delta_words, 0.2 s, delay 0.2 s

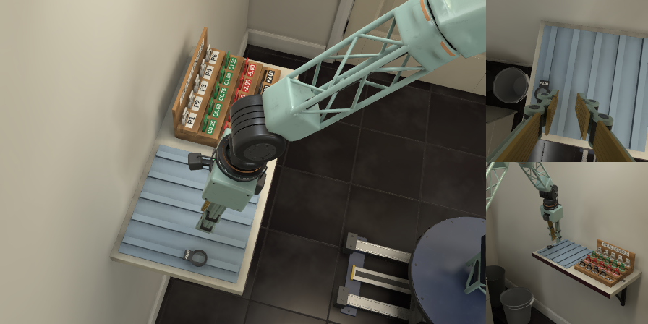R -12 1052 452, -23 97 -3, 22 9 97, 34. Base. Camera 1146, 5 87 49, 100 -6 0

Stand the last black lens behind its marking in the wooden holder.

R left 38 down 31 near 47 tipright 14 B500500500
